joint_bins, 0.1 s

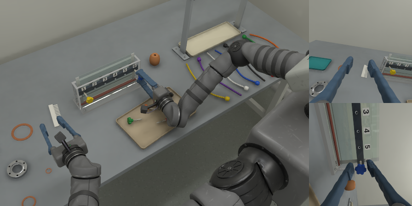R joints 71 8 -124 82 22 -114 -111, 677 -44 95, 99 -14 0, 1 9 100, 37. L joints 44 78 -70 114 -25 -34 -59, 628 394 204, 97 -15 -18, -15 -99 0, 42. Camera -41 622 1118, 44 -46 -77, -69 -72 5

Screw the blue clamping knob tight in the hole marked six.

124 130 134 128 121 130 146 41 128 128 128 128 128 128 128 87
